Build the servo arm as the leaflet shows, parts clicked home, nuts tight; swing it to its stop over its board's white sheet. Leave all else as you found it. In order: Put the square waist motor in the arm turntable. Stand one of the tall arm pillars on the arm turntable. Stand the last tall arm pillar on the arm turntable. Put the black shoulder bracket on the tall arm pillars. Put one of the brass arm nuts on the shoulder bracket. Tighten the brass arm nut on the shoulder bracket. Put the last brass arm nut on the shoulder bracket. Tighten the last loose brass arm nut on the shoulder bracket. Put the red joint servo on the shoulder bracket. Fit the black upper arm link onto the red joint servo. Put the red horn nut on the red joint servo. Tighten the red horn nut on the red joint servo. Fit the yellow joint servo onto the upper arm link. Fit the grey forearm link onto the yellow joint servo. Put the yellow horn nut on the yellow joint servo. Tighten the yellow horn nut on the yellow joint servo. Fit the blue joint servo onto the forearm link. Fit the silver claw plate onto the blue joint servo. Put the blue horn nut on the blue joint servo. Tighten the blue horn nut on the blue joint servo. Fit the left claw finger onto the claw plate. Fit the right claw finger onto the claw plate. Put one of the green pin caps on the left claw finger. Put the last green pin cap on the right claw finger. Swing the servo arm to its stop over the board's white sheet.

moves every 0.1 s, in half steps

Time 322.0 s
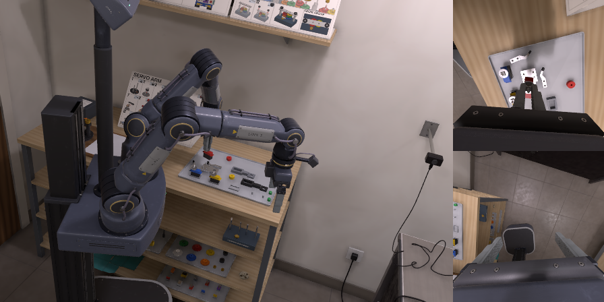C531 R561696510500600500500500400110e485626492 L507753668500600500564500577011e496634619

L408486561500524500500
L408486558500524500500
L407486555502524501500
L403486554502524501500
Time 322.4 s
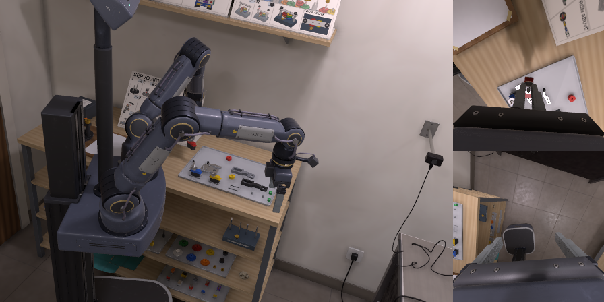C531 R561696510500600500500500400110e485626492 L487750681500600500577500563011e485630633

L405486548500524500500
L401486547500524500500
L402486543502524501500
L401486540502524501500
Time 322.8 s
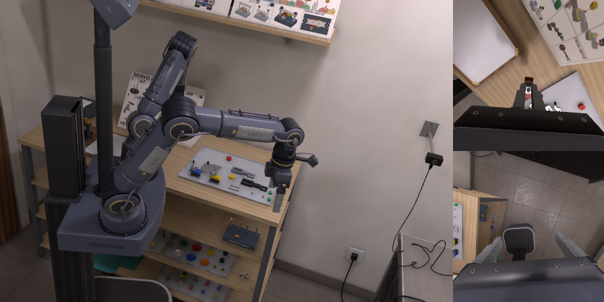C531 R561696510500600500500500400110e485626492 L466747691500600500588500548011e473628642

L397486539500526500500
L398488535500526500500
L396486534500524500500
L394486530500524500500
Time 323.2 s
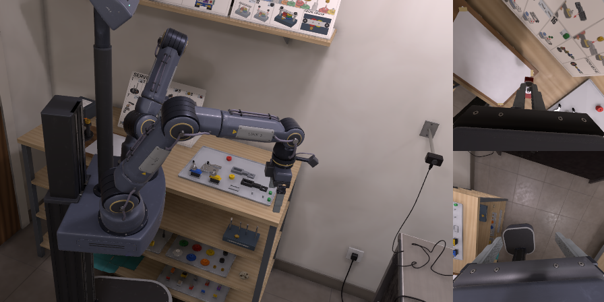C531 R561696510500600500500500400110e485626492 L444745700500600500595500531011e464629650

L395486525500524500500
L393486521502526501500e478520536
L393486519502526501500
L392486516500524500500
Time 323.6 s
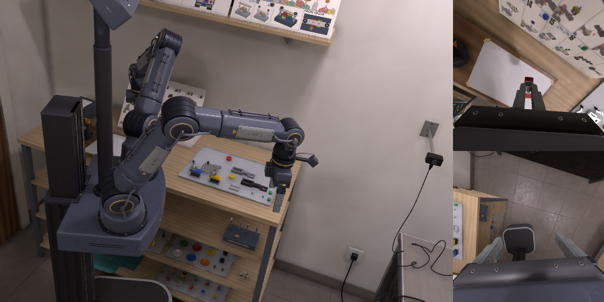C531 R561696510500600500500500400110e485626492 L421742705500600500599500512011e459633658

L389486513500524500500
L391486510502524501500
L390486506502524501500
L389486503500524500500
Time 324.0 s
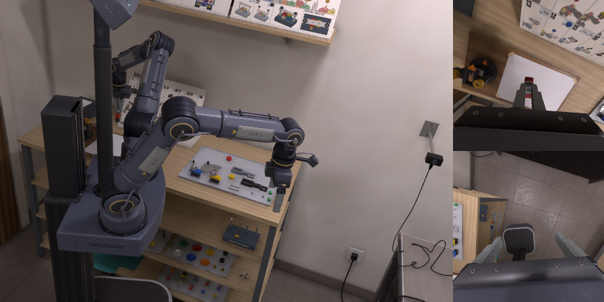C531 R561696510500600500500500400110e485626493 L398739708500600500600500494011e449639667

L389486501500524500500
L387486499502524501500
L392488496502522501500
L396494494500522500500
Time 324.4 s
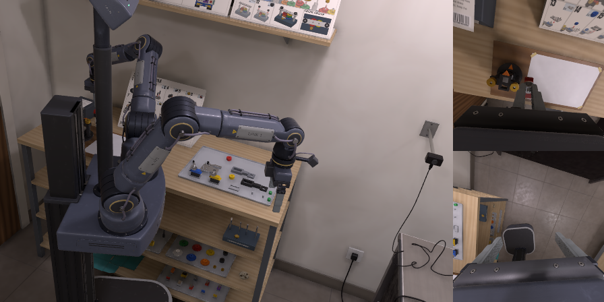C531 R561696510500600500500500400110e485626493 L377737709500600500598500479011e436647673

L402502493500520500500
L430518492502514501500
L459534494502508501500
L484534498e487526513
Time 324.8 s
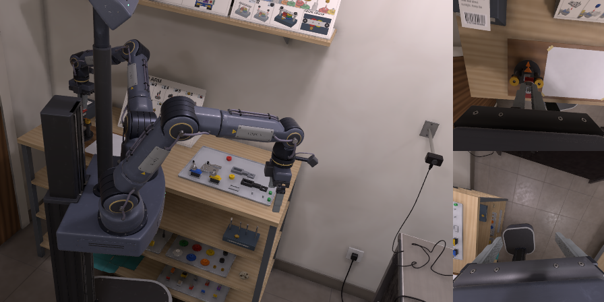C531 R561695510500600500500500400110e485626493 L359740708500600500594500466011e424655676

L495526496
L500512497
hold
hold
hold
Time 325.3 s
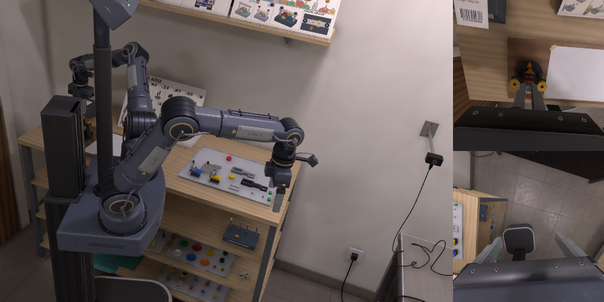C531 R561696510500600500500500400110e485626493 L358745708500600500594500466011e424657678

hold
hold
L501496496
hold
L500498497
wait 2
L498500499
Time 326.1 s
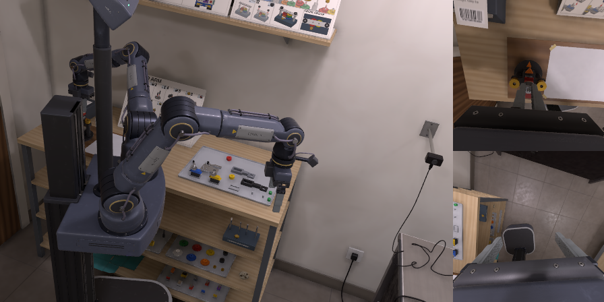C531 R561696510500600500500500400110e485626493 L358744707500600500594500466011e424657678

L500504497500502500500
L500508497
L500508497
L498508499
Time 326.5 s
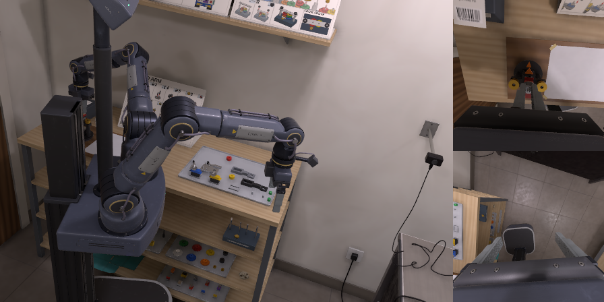C531 R561696510500600500500500400110e485626493 L358746707500600500594500465011e424657678

L498510499
L498510499
L500510497
L500510497
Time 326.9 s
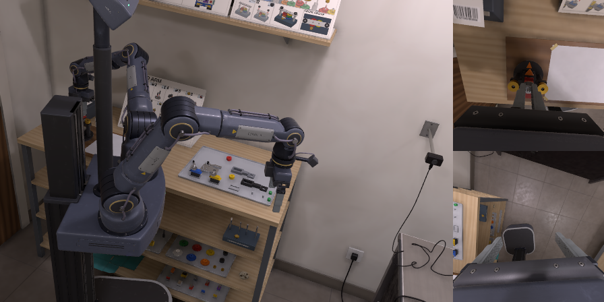C531 R561696510500600500500500400110e485626493 L358749707500600500594500465011e424659679

L500510497
L498510499
L498508499
L498508499
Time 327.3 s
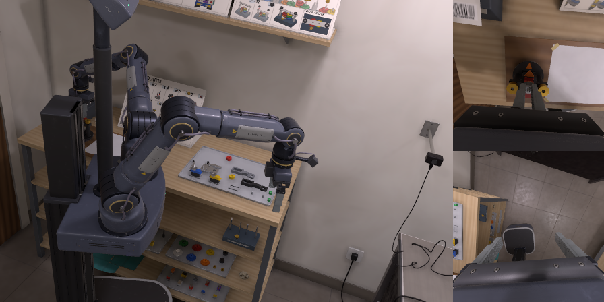C531 R561696510500600500500500400110e485626493 L358751707500600500594500465011e423660679

L500506497
L500504497
L500506497
hold
